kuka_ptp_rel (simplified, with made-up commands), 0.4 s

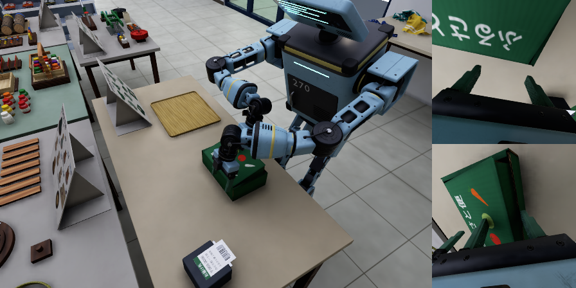R joints 100 21 -95 112 56 -89 11, 458 -49 108, 34 -5 -94, -93 14 -35, 66. L joints 96 4 -78 54 63 -81 41, 640 29 101, 20 -2 -98, 14 99 1, 90. Torso joints 446. Base. Camera 1051 527 888, -45 -58 -68, -79 62 -1

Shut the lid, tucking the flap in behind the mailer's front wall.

R: PTP_REL {A1 -2.38, A2 0.13, A3 4.26, A4 -7.88, A5 14.57, A6 1.59, A7 -9.27}
R: GRIP(79.1)
L: PTP_REL {A1 1.53, A2 15.77, A3 0.46, A4 16.67, A5 2.25, A6 -1.51, A7 -0.11}
L: GRIP(58.4)
